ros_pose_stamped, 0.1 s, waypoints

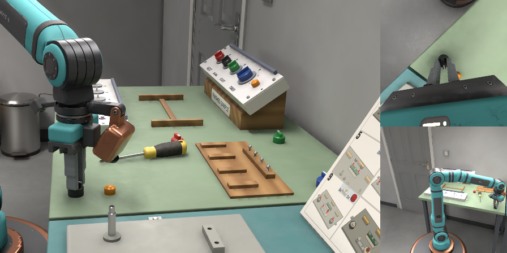R 473 -349 29, 0 0 -100, 15 99 0, 17. Base. Camera 774 -1249 448, -10 95 -31, 99 11 4
pose: {position: {x: 0.4731, y: -0.3493, z: 0.0291}, orientation: {x: -0.077, y: -0.997, z: -0.001, w: 0.001}}
gripper: {position: 0.0170}
base: {forward: 0.0000, left: 0.0000, turn_left: 0.000}

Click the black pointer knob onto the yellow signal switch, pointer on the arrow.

pose: {position: {x: 0.4731, y: -0.3494, z: 0.0289}, orientation: {x: -0.077, y: -0.997, z: -0.001, w: 0.001}}
gripper: {position: 0.0003}
base: {forward: 0.0001, left: 0.0002, turn_left: 0.000}
